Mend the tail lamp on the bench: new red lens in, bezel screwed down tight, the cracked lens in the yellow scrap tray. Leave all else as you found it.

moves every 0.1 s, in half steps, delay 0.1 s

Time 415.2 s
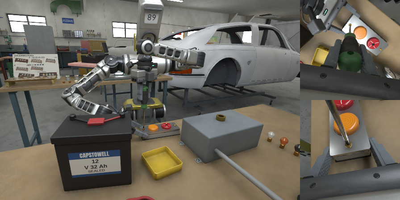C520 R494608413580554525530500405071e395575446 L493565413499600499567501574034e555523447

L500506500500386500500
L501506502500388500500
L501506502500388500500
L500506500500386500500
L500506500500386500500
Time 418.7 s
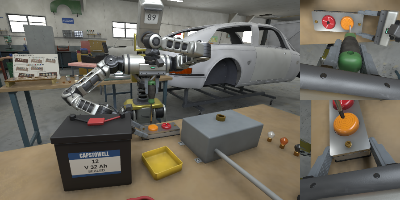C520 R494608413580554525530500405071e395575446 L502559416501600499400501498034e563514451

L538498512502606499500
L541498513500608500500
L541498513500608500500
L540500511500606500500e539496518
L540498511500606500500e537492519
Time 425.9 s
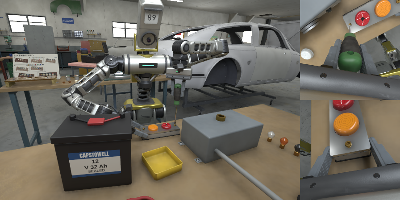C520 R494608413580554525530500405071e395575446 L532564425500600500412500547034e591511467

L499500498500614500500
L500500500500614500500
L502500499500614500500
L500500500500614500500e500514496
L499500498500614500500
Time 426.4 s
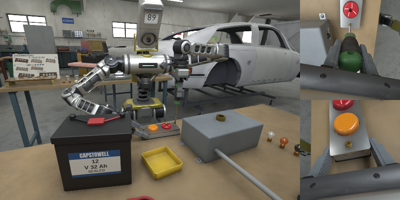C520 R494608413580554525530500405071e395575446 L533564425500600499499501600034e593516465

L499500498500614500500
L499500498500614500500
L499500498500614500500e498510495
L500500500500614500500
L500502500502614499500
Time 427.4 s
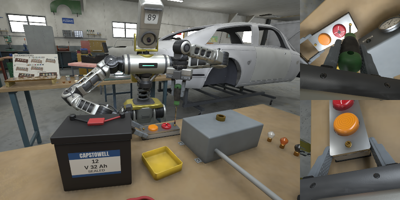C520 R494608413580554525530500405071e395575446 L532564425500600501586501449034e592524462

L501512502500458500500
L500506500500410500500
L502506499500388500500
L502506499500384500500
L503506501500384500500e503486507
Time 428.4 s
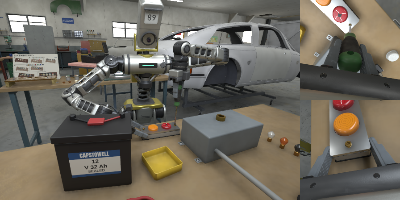C520 R494608413580554525530500405071e395575446 L533565425499600500556501583034e593520464

L500506500500382500500
L500506500500382500500
L498506501500384500500e498480505
L498506501500384500500
L498506501500384500500
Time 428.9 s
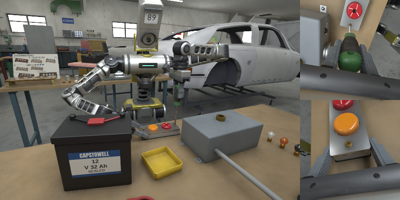C520 R494608413580554525530500405071e395575446 L533565425500600500454500589034e592515465

L498506501500384500500
L498506501500384500500
L500506500500384500500e494478507
L500506500500384500500
L499506498500384500500
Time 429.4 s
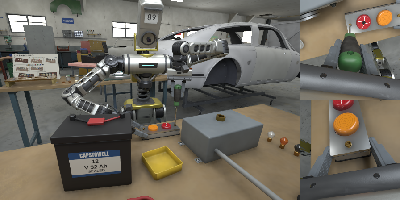C520 R494608413580554525530500405071e395575446 L532565425501600500400501502034e591510467

L499506498500384500500
L499506498500390500500
L499506498500430500500
L500506500500474500500
hold
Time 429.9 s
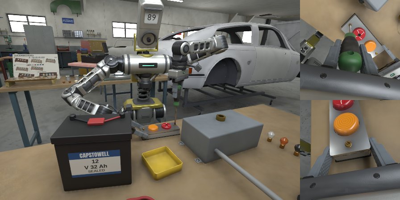C520 R494608413580554525530500405071e395575446 L532565425501600500438501421034e589505468

hold
L500498500
L500490500500506500500
L500490500500546500500e501498502
L500496500500590500500
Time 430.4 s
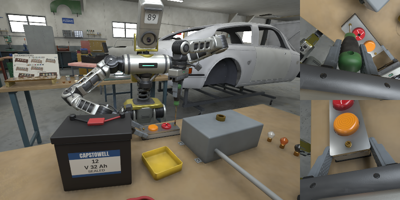C520 R494608413580554525530500405071e395575446 L532564425501600500435501424034e589505468

L500500500500610500500
L502500499500612500500
L503500501500614500500
L503500501500614500500
L500500500500614500500e505514498
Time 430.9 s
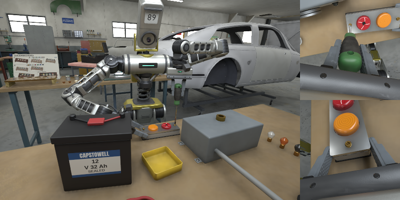C520 R494608413580554525530500405071e395575446 L532564425500600499401501517034e591510467

L500500500500614500500
L500498500500614500500
L502500499500614500500
L502500499500614500500
L500500500502614499500
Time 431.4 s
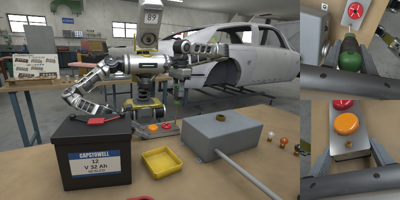C520 R494608413580554525530500405071e395575446 L533564425500600499467501595034e592515465

L499500498500614500500e500512496
L499500498500614500500
L500500500500614500500
L499502498500614500500
L499500498500614500500
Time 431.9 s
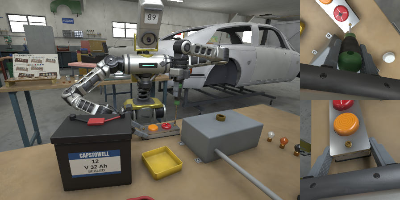C520 R494608413580554525530500405071e395575446 L533564425499600500567501574034e593520464

L499500498500614500500e498508496
L500500500500614500500
L500500500500614500500
L498500501500614500500
L497502499499606498500
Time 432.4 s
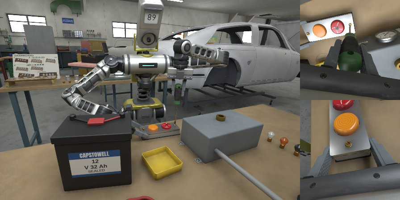C520 R494608413580554525530500405071e395575446 L533564425499600501597501476034e592523463

L500510500499566498500
L500516500500516500500
L500512500500456500500
L502506499500410500500e502490504
L502506499500388500500
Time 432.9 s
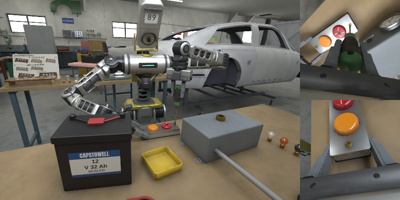C520 R494608413580554525530500405071e395575446 L532565425500600500592500460034e592526462

L502506499500384500500
L503506501500384500500e506486508
L503506501500382500500
L501506502500382500500
L500506500500384500500
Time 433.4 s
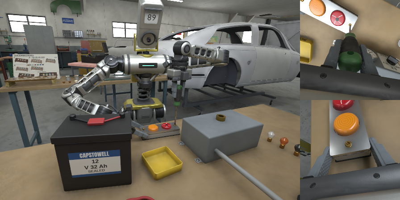C520 R494608413580554525530500405071e395575446 L533565425499600500579501561034e593522463

L500506500500384500500
L500506500500384500500e501482506
L501506502500384500500
L501506502500384500500
L500506500500384500500
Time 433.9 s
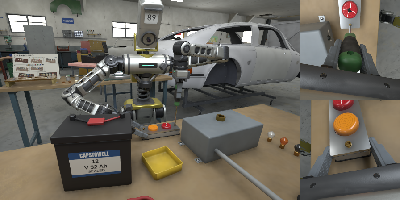C520 R494608413580554525530500405071e395575446 L533565425500600499485501599034e593518465

L498506501500382500500
L498506501500382500500e495480504
L498506501500384500500
L500506500500384500500
L499506498500384500500
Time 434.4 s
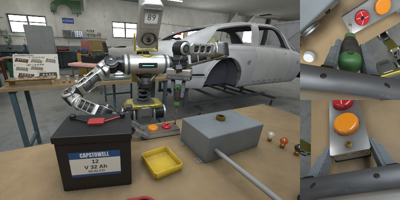C520 R494608413580554525530500405071e395575446 L532565425500600499406501534034e592513466

L499506498500384500500e494478505
L499506498499384498500
L499506498500384500500
L499506498500390500500
L500506500500430500500
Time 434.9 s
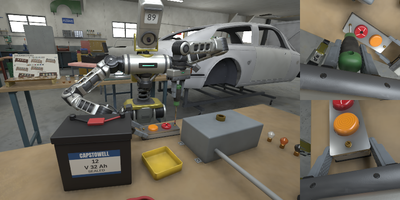C520 R494608413580554525530500405071e395575446 L532565425501600500425501434034e590508467

L500506500500474500500
L500506500500494500500
hold
hold
L502498499
L502490499500506500500
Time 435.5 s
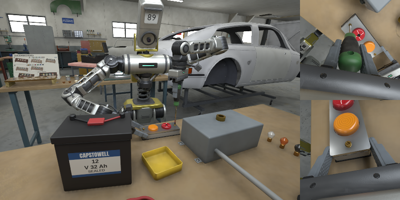C520 R494608413580554525530500405071e395575446 L532565425501600500440501420034e590506467

L500490500500546500500
L501496502500590500500
L501500502500610500500e507516497
L500500500500612500500
L500500500500614500500
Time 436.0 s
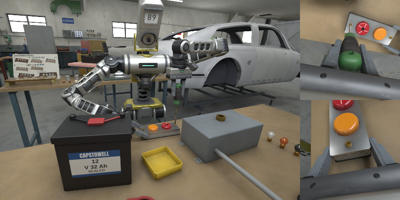C520 R494608413580554525530500405071e395575446 L532564425501600500403501474034e591509467

L502500499500614500500
L503500501500614500500
L501500502500614500500e503514497
L500500500500614500500
L500500500500614500500
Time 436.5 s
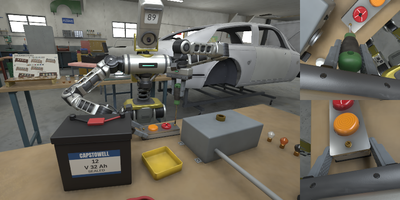C520 R494608413580554525530500405071e395575446 L532564425500600499431501572034e592514466

L502500499500614500500
L501500497500614500500
L501500497502614499500e500512496
L499500498502614499500
L499500498500614500500
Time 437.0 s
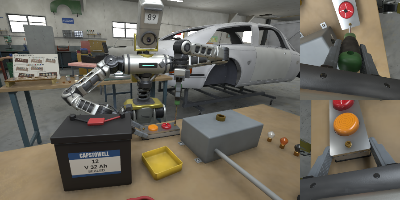C520 R494608413580554525530500405071e395575446 L533564425500600500531500595034e593519464

L500500500500614500500
L500500500500614500500
L499500498500614500500e498508496
L499500498500614500500
L498500501500614500500
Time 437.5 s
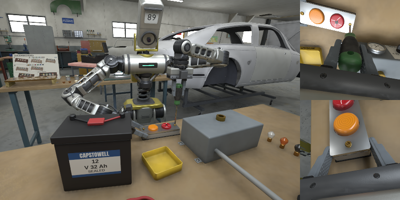C520 R494608413580554525530500405071e395575446 L533564425499600500598501519034e592523463

L498500501500614500500
L498502501500606500500
L500510500500566500500
L500516500500516500500
L502510499500456500500
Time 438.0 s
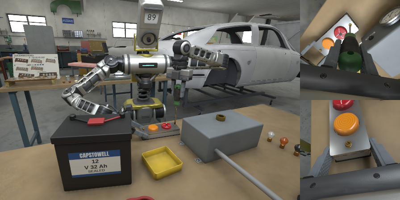C520 R494608413580554525530500405071e395575446 L532565425500600501581501441034e592526462

L502506499500410500500e502490504
L502506499500388500500
L502506499500384500500
L500506500500384500500
L501506502500384500500e502486505
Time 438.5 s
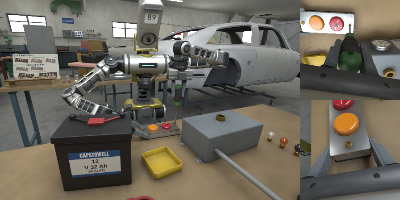C520 R494608413580554525530500405071e395575446 L533565425500600500597500522034e592524462

L501506502500384500500
L503506501500382500500
L500506500500382500500
L500506500500384500500e503484507
L500506500500384500500
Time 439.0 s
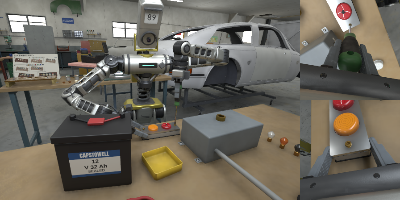C520 R494608413580554525530500405071e395575446 L533565425500600500527500596034e593521464

L500506500500384500500
L500506500500384500500
L498506501500384500500
L498506501500384500500e498480505
L498506501500384500500
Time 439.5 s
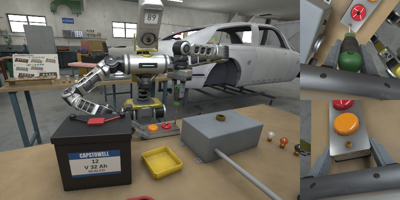C520 R494608413580554525530500405071e395575446 L532565425500600500428500570034e592517465

L500506500500384500500
L499506498500384500500
L499506498500382500500
L497506499499382498500e494478505
L499506498499384498500
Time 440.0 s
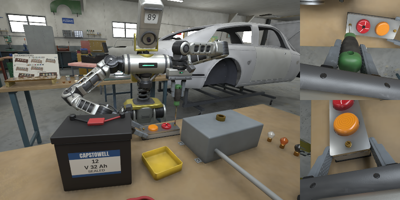C520 R494608413580554525530500405071e395575446 L532565425501600500405501470034e591512466

L499506498500392500500
L502506499500430500500
hold
L502506499500494500500
hold
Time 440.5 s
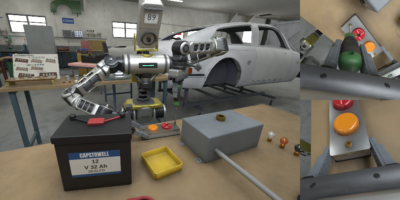C520 R494608413580554525530500405071e395575446 L532565425501600500439501420034e590508467

hold
L500498500
L500490500500506500500
L500490500500546500500
L500496500500590500500
L500500500500610500500e505514498
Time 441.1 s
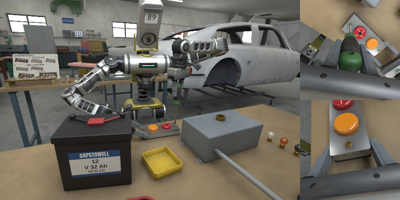C520 R494608413580554525530500405071e395575446 L532564425501600500423501437034e590508467

L501500502500614500500
L503500501500614500500
L502500499500614500500
L502500499500614500500
L500500500500614500500
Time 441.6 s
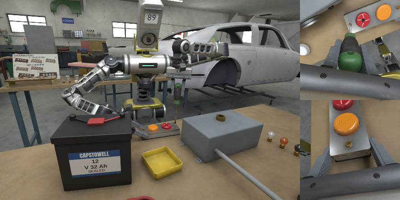C520 R494608413580554525530500405071e395575446 L532564425501600499407501537034e592514465

L501500502500614500500e504512498
L500500500500614500500
L502500499500612500500
L502500499500614500500
L501500497500614500500
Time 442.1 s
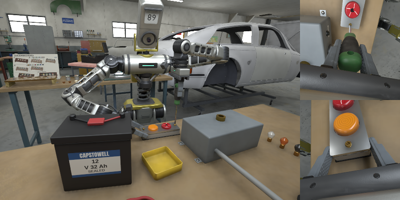C520 R494608413580554525530500405071e395575446 L533563425500600499488501599034e593518464

L499500498502614499500
L497500499502614499500e498510495
L500500500500614500500
L500500500500614500500
L499500498500614500500
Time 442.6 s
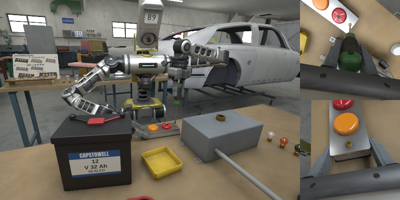C520 R494608413580554525530500405071e395575446 L533563425499600500581500558034e592522463

L499500498500614500500
L500500500500614500500e498492501
L500500500500614500500e500482504
L497500499500606500500
L500510500500566500500
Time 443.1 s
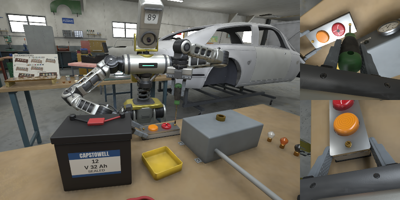C520 R494608413580554525530500405071e395575446 L532563425500600501590501457034e592523463

L500516500500516500500
L500512500500456500500
L500506500500410500500
L502506499500390500500e502488505
L503506501500384500500
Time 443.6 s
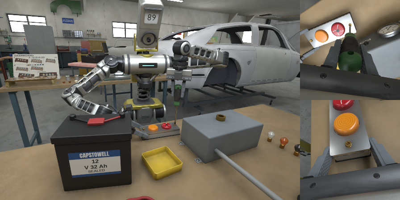C520 R494608413580554525530500405071e395575446 L532565425500600500598500480034e592524462

L503506501500382500500
L500506500500384500500
L500506500500384500500e500484504
L500506500500384500500
L501506502500384500500
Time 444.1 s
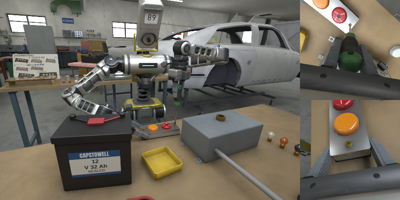C520 R494608413580554525530500405071e395575446 L533565425500600500564500577034e593520464

L501506502500384500500
L500506500500384500500e501482506
L500506500500384500500
L498506501500384500500
L498506501500382500500
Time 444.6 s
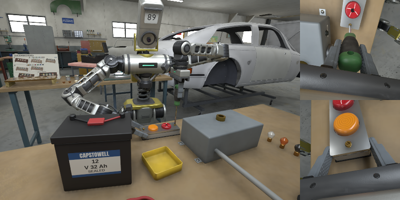C520 R494608413580554525530500405071e395575446 L533565425500600500464500593034e592515465

L498506501500382500500e496480506
L498506501500384500500
L498506501500384500500e496492502
L499506498500384500500
L499506498500384500500
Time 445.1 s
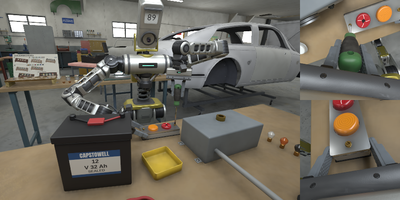C520 R494608413580554525530500405071e395575446 L532565425500600500401501513034e591511466

L499506498500384500500
L499506498499384498500
L499506498500392500500
L500506500500430500500e495484504
L500506500
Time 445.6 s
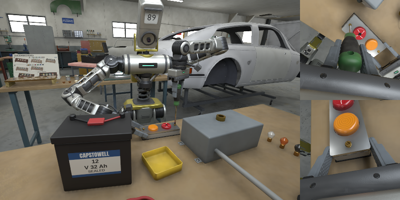C520 R494608413580554525530500405071e395575446 L532565425500600500436501423034e590507467

hold
L500506500500498500500
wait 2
L502498499
L502490499500506500500
L500490500500546500500
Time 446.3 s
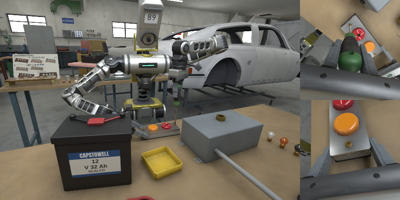C520 R494608413580554525530500405071e395575446 L532564425500600500439500421034e590505468

L498494501500590500500
L500500500500610500500
L503500501500614500500
L503500501500614500500e505516496
L500500500500614500500
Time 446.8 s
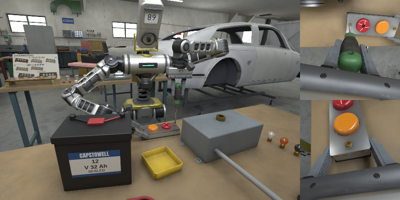C520 R494608413580554525530500405071e395575446 L532563425500600500400500496034e591510467

L500500500500614500500
L502500499500614500500
L502500499500614500500
L500500500500612500500e503514497
L500500500500612500500
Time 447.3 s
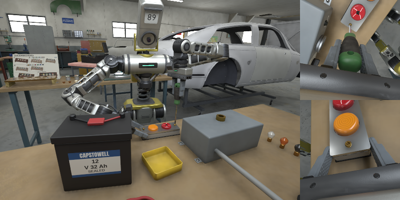C520 R494608413580554525530500405071e395575446 L533563425500600499448500585034e592515465

L500500500500614500500
L502502499500614500500
L501500497500614500500
L499500498500614500500e498510496
L499500498500614500500
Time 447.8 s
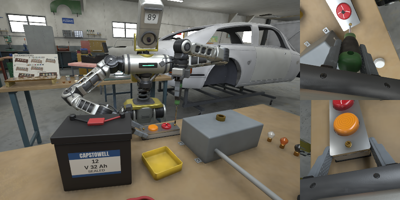C520 R494608413580554525530500405071e395575446 L533563425499600500550501587034e593520464

L499500498500614500500
L500500500502614499500
L498500501500614500500
L498500501500614500500e498508496
L500500500500614500500
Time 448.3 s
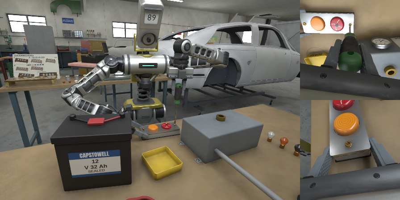C520 R494608413580554525530500405071e395575446 L532563425499600500600501498034e592524462

L499502498500606500500
L499510498500566500500
L500516500499516498500
L501512502499458498500
L503506501500410500500
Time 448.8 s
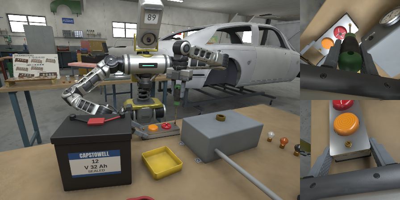C520 R494608413580554525530500405071e395575446 L532565425500600500584500446034e592526462

L502506499500388500500e505488506
L502506499500384500500
L501506502500384500500
L501506502500384500500
L500506500500384500500
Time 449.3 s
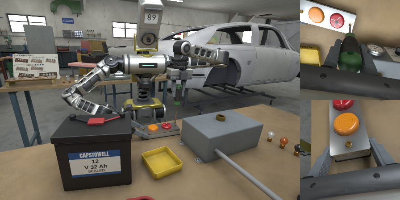C520 R494608413580554525530500405071e395575446 L533565425500600500590500543034e592523463

L500506500500384500500e503484507
L501506502500384500500
L501506502500384500500
L500506500500384500500
L500506500500382500500
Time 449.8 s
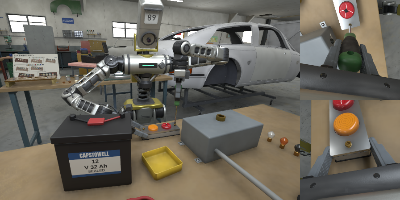C520 R494608413580554525530500405071e395575446 L533565425500600500506500600034e593520464

L500506500500382500500e501482506
L500506500500384500500
L498506501500384500500
L498506501500384500500
L498506501500384500500e496480506
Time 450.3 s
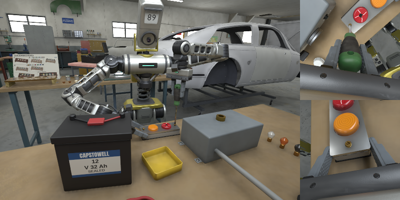C520 R494608413580554525530500405071e395575446 L532565425500600500415501553034e592515465

L500506500500384500500
L499506498500384500500
L499506498500384500500
L499506498500384500500
L500506500500390500500
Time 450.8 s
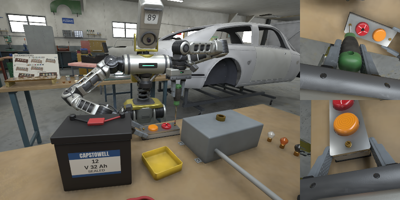C520 R494608413580554525530500405071e395575446 L532565425501600500413501451034e591510466

L500506500500430500500e495484504
hold
L500506500500494500500
hold
hold
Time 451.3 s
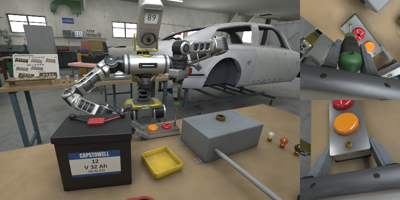C520 R494608413580554525530500405071e395575446 L532565425500600500440500420034e590507467

L502498499
L502490499500508500500
L500490500500546500500
L498494501500588500500
L501500502500610500500
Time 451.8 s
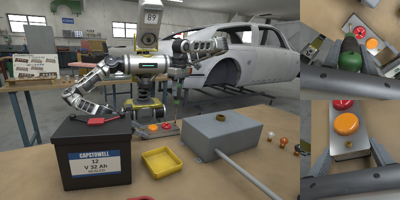C520 R494608413580554525530500405071e395575446 L532563425501600500423500437034e590508467

L502500499500614500500
L503500501500614500500
L500500500500614500500e503512497
L500500500500614500500
L500500500500614500500
